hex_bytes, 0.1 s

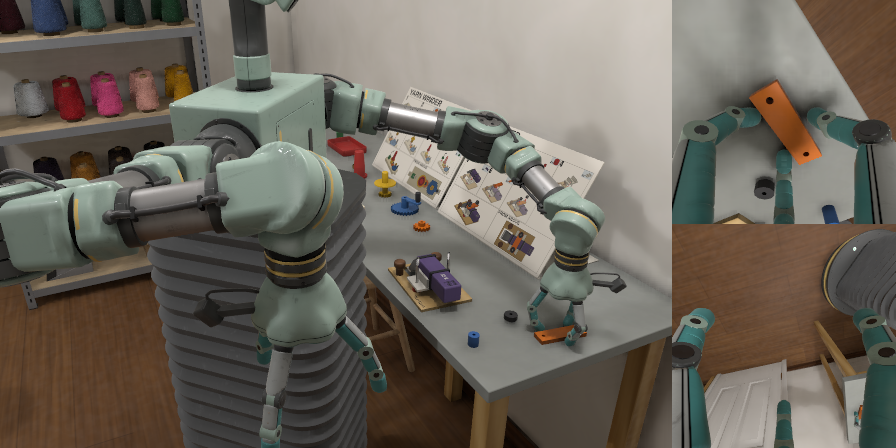R -48 442 493, 0 100 0, 36 0 93, 142, tips 0 -82 147, 71 41 147, -71 41 147. L 427 717 963, 0 100 0, 23 0 -97, 54, tips 0 35 147, 30 -18 147, -30 -17 146. Base. Camera 732, -1 44 90, 100 3 0

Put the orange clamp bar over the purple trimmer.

8058027FD8008008000008008008008008008008008008008008008008008008009E7800800800800800800800800800800800800
